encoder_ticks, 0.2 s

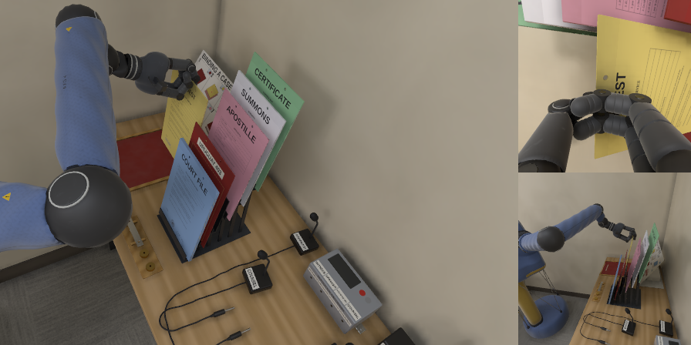R joints 11 107 1 113 -83 -44 -14, 629 -881 388, 45 -78 -44, -24 37 -90, 0, tips 0 3 163, 15 -25 119, -15 -25 118. Torso joints 576. Base. Camera -248 -946 1014, 67 -13 -73, -1 -98 18
2175,3263,2060,3332,1100,1553,1893,0,0,3,163,15,-25,119,-15,-25,118,576,0,0,2048

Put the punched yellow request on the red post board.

2116,3300,2083,3328,1132,1573,1915,0,0,16,152,15,-28,119,-15,-26,121,575,0,0,2048
